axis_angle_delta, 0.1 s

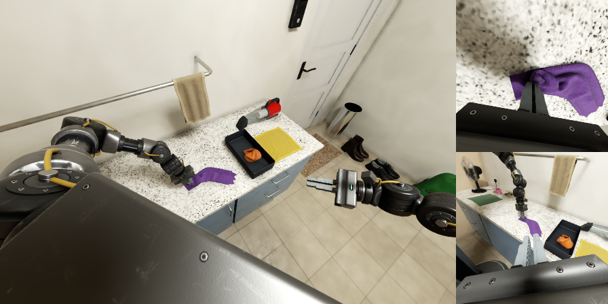R 458 -125 564, 0 94 -34, 95 11 29, 7. L 381 384 279, 16 -13 -98, 74 -64 21, 3. Base. Head 25 52. Camera 118 32 1043, 56 26 -79, 42 -91 0

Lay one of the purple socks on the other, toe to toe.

right position: 0.0 0.0 0.0; gripper: 0.9
left position: 0.3 -0.1 -0.1; rotation: 0.60 0.77 0.22 2.3; gripper: 0.2
base: 0.0 0.0 0.0
head: -0.1 0.0
